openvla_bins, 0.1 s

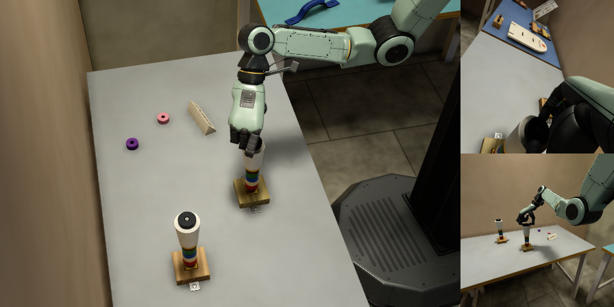R 54 -22 1610, 0 64 77, -20 75 -63, 20, tips 22 29 128, 23 83 130, 8 52 83, -14 49 74. Camera 2228, 1 -64 -77

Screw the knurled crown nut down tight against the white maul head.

128 128 128 128 146 148 11 128 128 128 128 128 128 128 128 127 128 128 127
